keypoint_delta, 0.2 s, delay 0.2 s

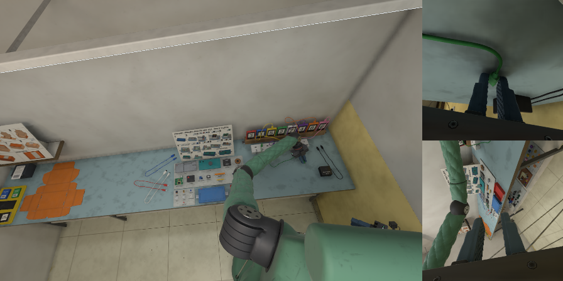R 581 1130 154, -72 43 55, 27 90 -35, 24. L 521 1405 616, 39 77 -50, 88 -16 45, 13. Base. Camera 1422, -10 85 51, 99 11 0

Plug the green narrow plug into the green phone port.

R500500500500500500500500500 L500460501486507499509503511 B500500500
